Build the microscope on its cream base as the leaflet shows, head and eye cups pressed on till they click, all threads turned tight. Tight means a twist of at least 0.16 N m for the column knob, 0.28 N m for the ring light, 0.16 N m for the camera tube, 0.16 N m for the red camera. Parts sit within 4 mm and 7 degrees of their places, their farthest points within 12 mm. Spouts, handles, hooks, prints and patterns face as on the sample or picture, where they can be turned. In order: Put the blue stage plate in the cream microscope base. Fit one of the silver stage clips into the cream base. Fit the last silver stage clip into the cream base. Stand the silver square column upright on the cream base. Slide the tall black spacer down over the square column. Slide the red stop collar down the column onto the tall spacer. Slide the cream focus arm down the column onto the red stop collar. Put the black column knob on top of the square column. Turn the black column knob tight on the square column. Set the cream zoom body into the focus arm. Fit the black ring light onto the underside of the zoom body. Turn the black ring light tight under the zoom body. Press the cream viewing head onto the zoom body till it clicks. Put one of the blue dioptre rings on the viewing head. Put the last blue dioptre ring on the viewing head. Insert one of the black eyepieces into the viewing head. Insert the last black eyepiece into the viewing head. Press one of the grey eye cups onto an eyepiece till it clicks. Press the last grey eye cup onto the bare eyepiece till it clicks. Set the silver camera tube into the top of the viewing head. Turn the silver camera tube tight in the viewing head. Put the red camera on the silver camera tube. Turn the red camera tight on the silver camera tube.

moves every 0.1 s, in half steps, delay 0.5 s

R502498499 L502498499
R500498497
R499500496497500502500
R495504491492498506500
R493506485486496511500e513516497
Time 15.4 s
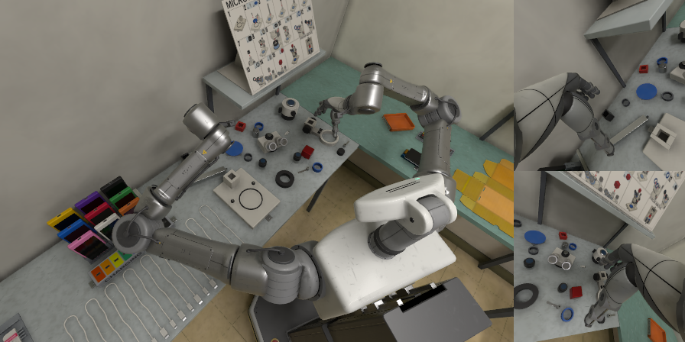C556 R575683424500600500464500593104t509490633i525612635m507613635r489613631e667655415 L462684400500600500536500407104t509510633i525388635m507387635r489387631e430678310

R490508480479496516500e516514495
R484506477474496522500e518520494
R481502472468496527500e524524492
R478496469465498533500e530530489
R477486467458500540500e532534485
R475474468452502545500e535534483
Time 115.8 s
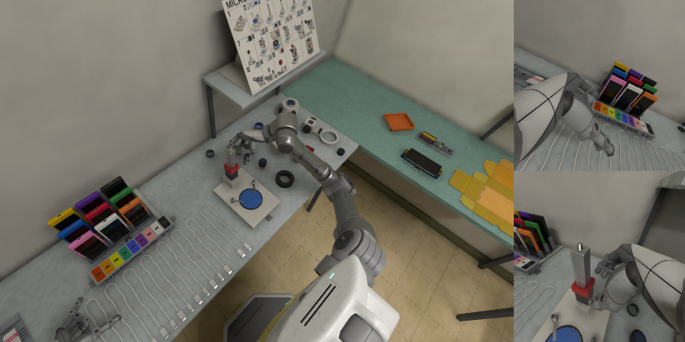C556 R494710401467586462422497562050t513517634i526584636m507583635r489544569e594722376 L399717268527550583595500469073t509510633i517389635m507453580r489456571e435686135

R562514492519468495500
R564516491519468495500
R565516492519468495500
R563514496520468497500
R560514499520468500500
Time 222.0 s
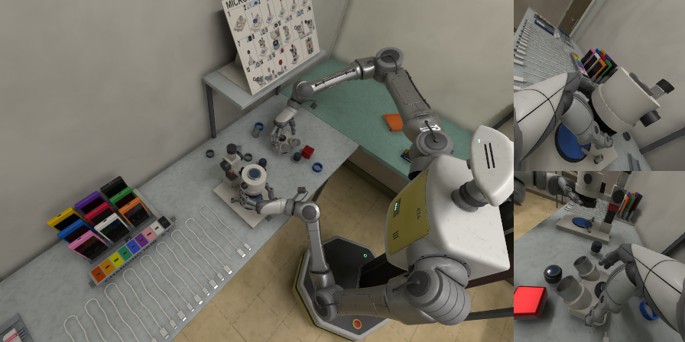C556 R546737451513596477417498444104t509490633i525612635m507613636r489543571e638653478 L507723373443521580581498558080t510500634i526405636m506404635r489453560e581759280

L496498495498538501500t500502500i500495500r500502508
L496498495498538501500t500499500r500501506
L496498495497538500500t500497500r500501504
L495498496497538500500r500500503e440440436
L495498496499538498500
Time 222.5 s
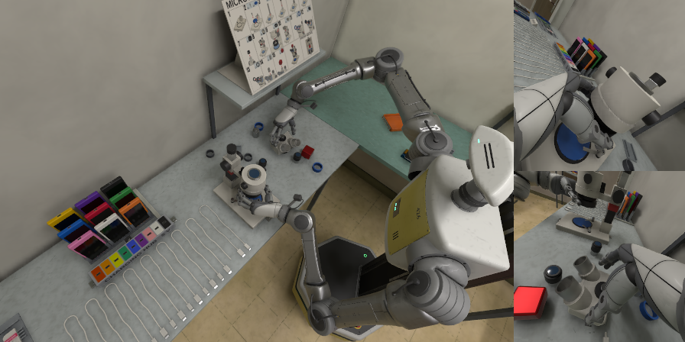C556 R546737451513596477417498444104t509490633i525612635m507613636r489543571e638653478 L507723373464522591593500537087t510503634i526400636m506399635r489454561e574756266

L495498496499538498500r500500501
L496496498498538501500
L493496498498536501500t500499500i500501500m500503501
L495498496497532500500t501495500i500504500m500506500
L495498496497524500500t501492500i500508500m500509500
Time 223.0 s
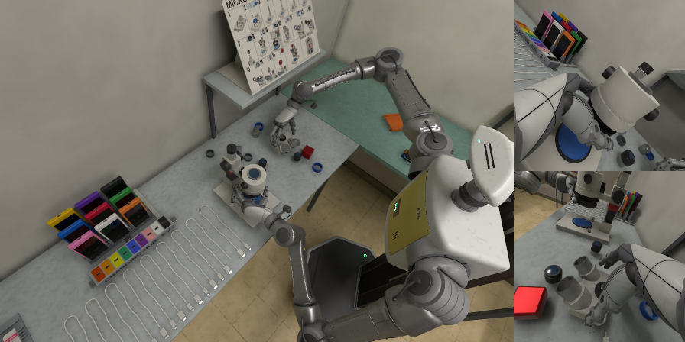C556 R546737451513596477417498444104t509490633i525612635m507613636r489543571e638653478 L507723373497524597600500503092t510503634i526395636m506395635r489457570e561744248

L498498497498512501500t502490500i500510500m500510500
Lt500501500i500510500m500505500
L500498497500502500500t500498500i500498500m500501500
Lt500487501i499502501m500505500r500500498
Lt501474500i499506500m500509499r500500497
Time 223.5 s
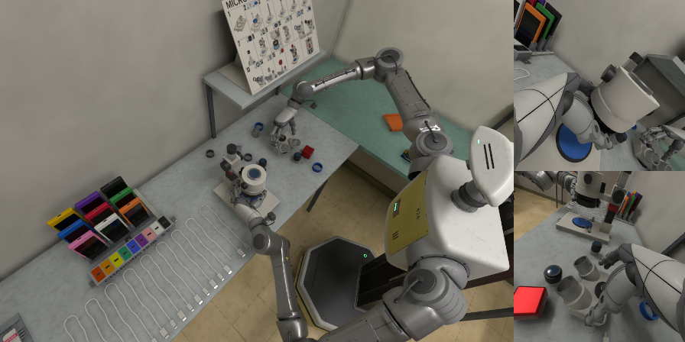C556 R546737451513597477417498444104t509490633i525612635m507613636r489543571e638653478 L506723373529525593596500471088t510501634i526397636m506398636r489457571e546724237

Lt502470499i499512500m500513498r500500497
Lt501472499r500500497
L502498499500494500500t501472498i499512500m500514498r500500497
L505498496500484500500t501472498r500500497
L508498497503474500500t501472498r500500497e542566521
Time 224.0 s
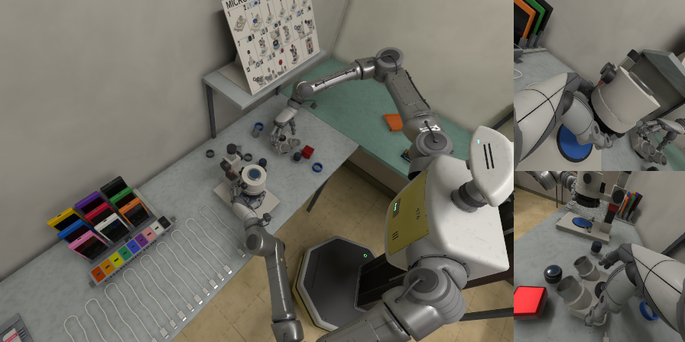C556 R546737451513596477417498444104t509490633i525612635m507613636r489543571e638653478 L506723373534525591594500465081t510500634i526403636m506404635r489457571e543719236

L508500497503466500500t501472498r500499497e553580532
L508498497503464500500t501472498r500499497e559584543
L509498498503464500500t501472498i500512500r500499497e559582553
L507500499503462500500t501472499r500499498e558574559
L507498499503462500500t501472499
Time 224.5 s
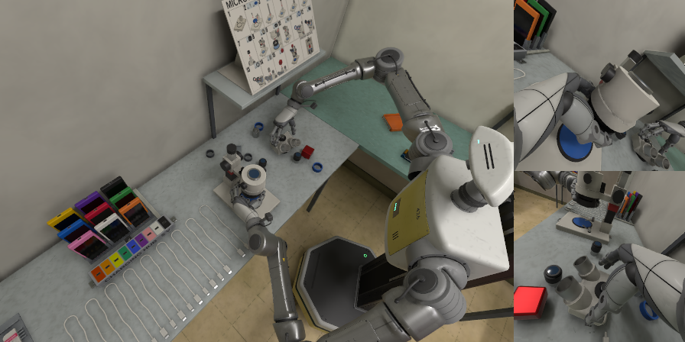C556 R546737451513596477417498444104t509490633i525612635m507613636r489543571e638653478 L506723373529526592595500470077t511497634i525403636m507404635r489457566e545723237

L507498499503462500500t501472499r500498499
L507500499503464500500t501472498
L507500499504464502500t501472498
L506498501504462502500t501472498e549536576
L507498502503462500500t501472499
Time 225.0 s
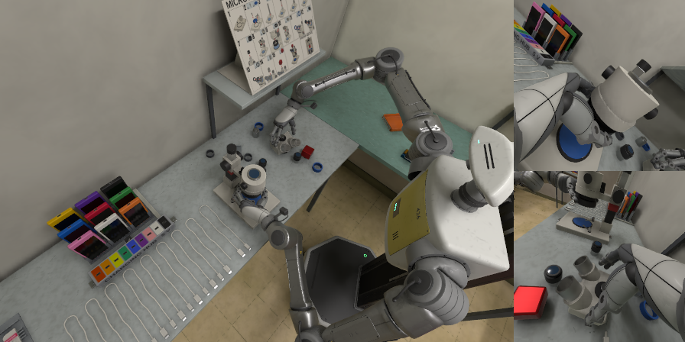C556 R546737451513596477417498444104t509490633i525612635m507613636r489543571e638653478 L507723373498524597600500502077t511497634i526403636m507404635r489455561e560744248

L507498502501462502500t501473499i499511500m500513499e528516569
L507498502501466502500t500487500i500505500m500506499e515506559
L504498502501472502500t500500499i500499500m499500500
L503498500501488502500t500501500m500499500
L499498498501508502500i500499500
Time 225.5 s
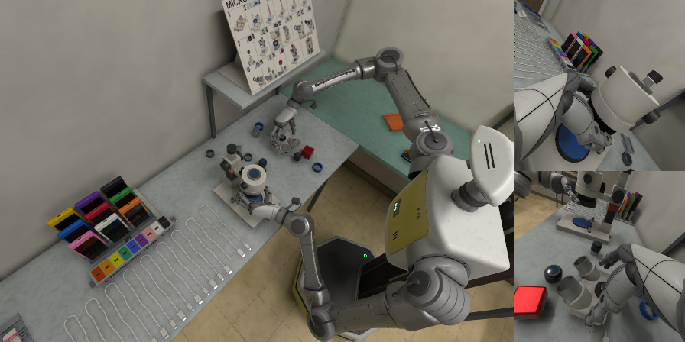C556 R546737451513596477417498444104t509490633i525612635m507613636r489543571e638653478 L507723373465522591593499536077t511497634i526404636m507404635r489453560e575757266

L496498495498524501500t500500501i500499500m501499500
L495498494497534500500t500501500i500498500m500499500e462484435
L495498494498538501500t499504500i500495500m500494500r500501501e455476426
L496498495498538501500t499504500i500494500m500493500r500502505e455472426
L496498495498538501500r500501506
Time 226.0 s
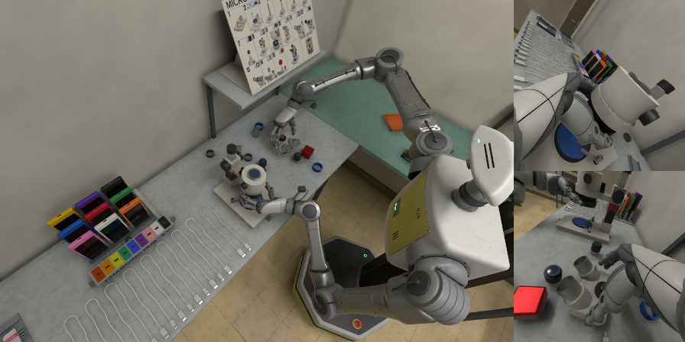C556 R546737451513596477417498444104t509490633i525612635m507613636r489543571e638653478 L507723373443521579581498559080t511499633i526402636m506403635r489453560e581759280

L495498496497538500500t500499500r500501506
L496496498497538500500r500501506
L496496498497538500500e443442433
L496498495498538501500r500501503
L495498496500538500500
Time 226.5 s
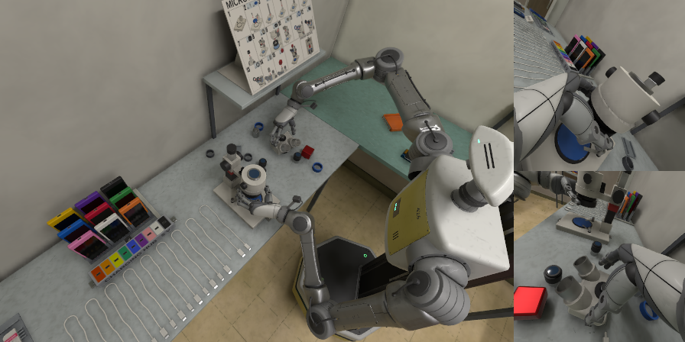C556 R546737451513596477417498444104t509490633i525612635m507613636r489543571e638653478 L507723373464522591593499537088t510503633i526398636m507399635r489454561e572755264

L496498498499538498500
L496498498497538500500t500499500i500499500m500501500
L495496496497536500500t501495500i500503499m500504500
L495496496497530500500t501492500i500506499m500507500
L496496495498520501500t502490500i500509500m500510500
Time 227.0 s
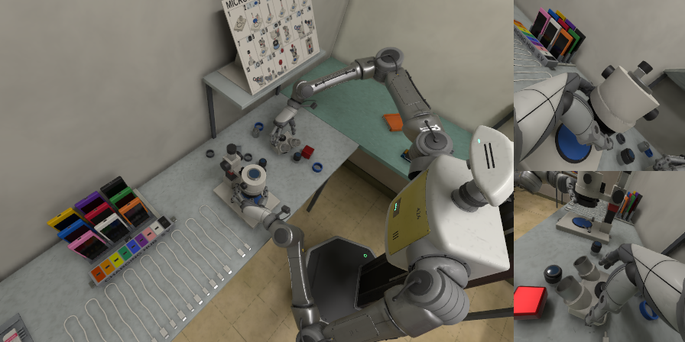C556 R546737451513596477417498444104t509490633i525612635m507613636r489543571e638653478 L506723373496524597600500504092t510503634i526395636m507395635r489456570e559743247

Lt500498500i500510500m500511500
L500498497500502500500t500500501i500507500m500505500
L500498497t501492501i500502500m500502500
Lt502479500i499505500m500505499r500500498
L505498496500494500500t502469498i499509501m500510499r500500497
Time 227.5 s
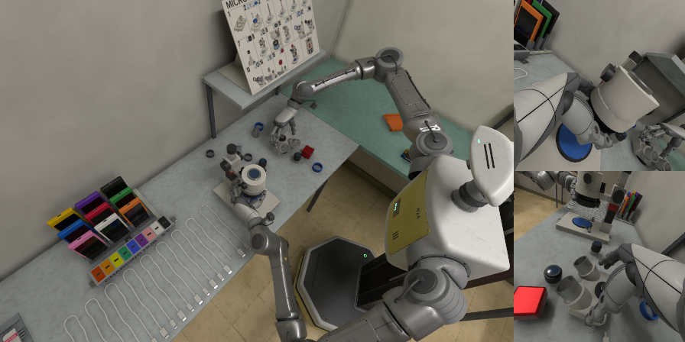C556 R546737451513596477417498444104t509490633i525612635m507613636r489543571e638653478 L506723373528525593596500471086t510500634i526397635m507397635r489456571e545722237

L505498496500484500500t502469497i499512500m500512498r500500497
L506498498503474500500t502470497i499514500m500514498r500500497e539564520
L506498498503468500500t502471498r500500497
L508498497503464500500t502471498r500500497
L508498497503462500500t502471498r500500497
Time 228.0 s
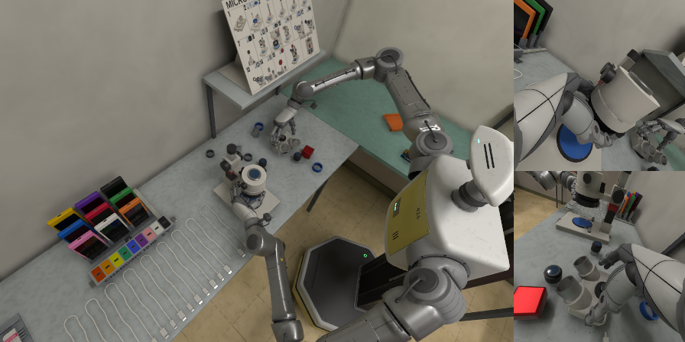C556 R546737451513596477417498444104t509490633i525612635m507613636r489543571e638653478 L506723373534525591594500465078t511498634i526405635m507404635r489456571e543719236

L507498499503462500500t502471498r500499497
L507498499503462500500t502471498r500499497
L507498499503464500500t502471498
L507498499503464500500t502470498r500499498
L507498499503462500500t502470498e549542573
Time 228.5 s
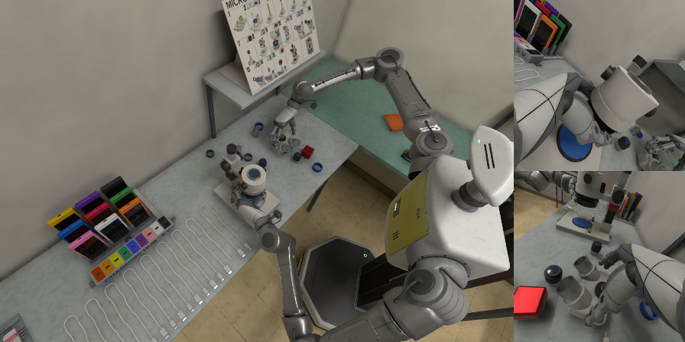C556 R546737451513596477417498444104t509490633i525612635m507613636r489543571e638653478 L507723373511525596599500488076t511496634i526404635m507404635r489456565e554735242

L507498499503462500500t502470498r499498499
L506498501504464502500t502470498
L506498501503464500500t502472498i499512500m500512499e530516568
L507498502501466502500t501486500i500506500m500506500e513506559
L506498501501472502500t500499500i500499500m500499500r501501500
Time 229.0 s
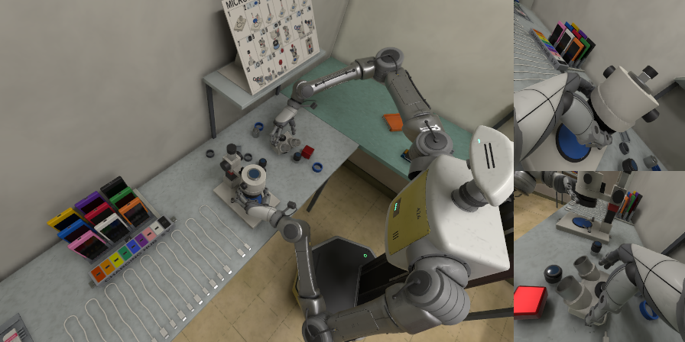C556 R546737451513596477417498444104t509490633i525612635m507613636r489543571e638653478 L507723373478523595597499522076t511496634i525404635m507404635r489455561e569753258

L503498500t500501500
L499498498500508500500i500499500m500499500
L496498495498524501500t500500501i500499500m500499500
L495498494498532501500t500501500i500498500m500498500e464484434
L495500494498536501500t499504500i500494500m500495500r500500501e456476428
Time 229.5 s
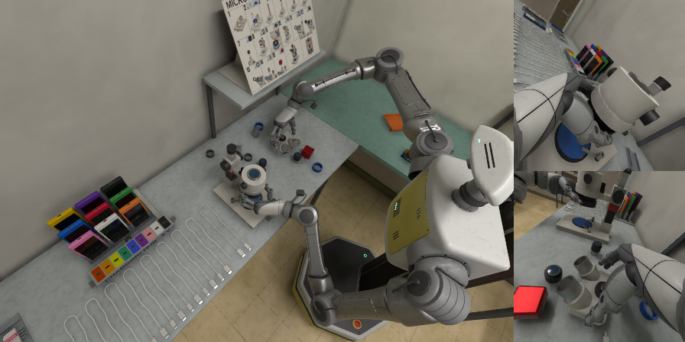C556 R546737451513596477417498444104t509490633i525612635m507613636r489543571e638653478 L507723373448521583584499554076t511496634i525404635m507404635r489453560e579759276

L495498494498538501500t499505500i500493500m500493500r500502505
L496496495498540501500t499505500r500503507
L498498497497540500500t500501500r500502507
L496498495497538500500t500499500r500500506
L495498496497538500500t500498500e443442433
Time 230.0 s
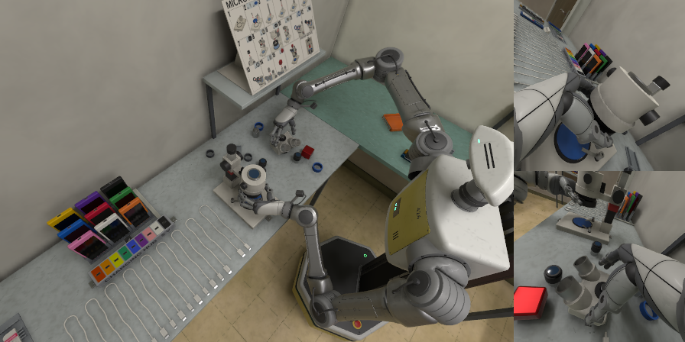C556 R546737451513596477417498444104t509490633i525612635m507613636r489543571e638653478 L507722373454521586588499547082t510500634i525402635m507402635r489454560e577758272

L495498496498538501500
L495498496500538500500
L496496498499538498500
L496496498497538500500
L495496496497536500500t501497500i500504500m500504500
